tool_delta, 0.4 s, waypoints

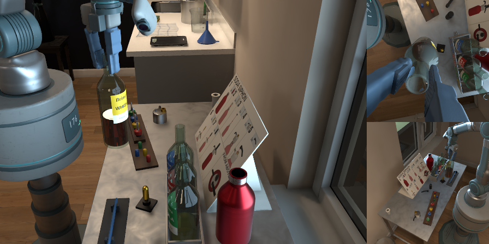R -180 288 781, -2 100 0, 88 2 -48, 27. Base. Camera 707, -1 50 87, 100 1 0

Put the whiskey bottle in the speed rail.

R476522450500501450473 B500500500
